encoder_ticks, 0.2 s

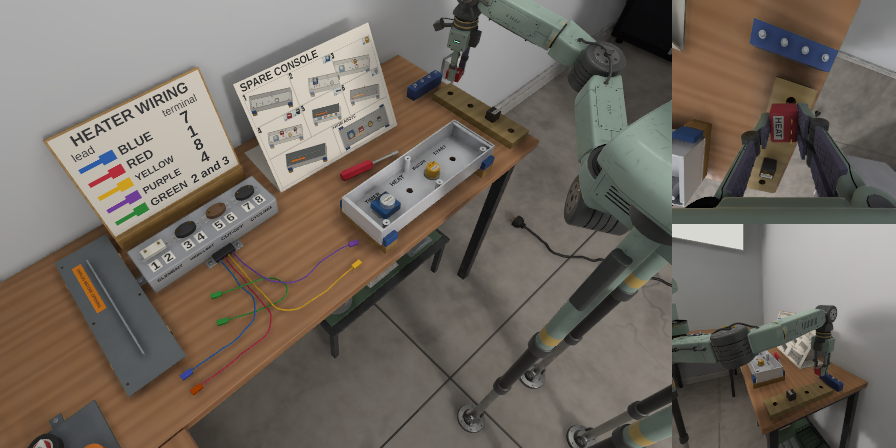R joints 48 100 -82 69 -83 101 -6, 827 -136 114, 0 0 -100, 47 -88 0, 31. Torso joints 619. Base. Camera -10 743 960, 51 -28 -81, -51 -86 -2
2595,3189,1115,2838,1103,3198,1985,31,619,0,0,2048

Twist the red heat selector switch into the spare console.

2615,3228,1122,2923,1156,3201,1877,21,618,0,0,2048
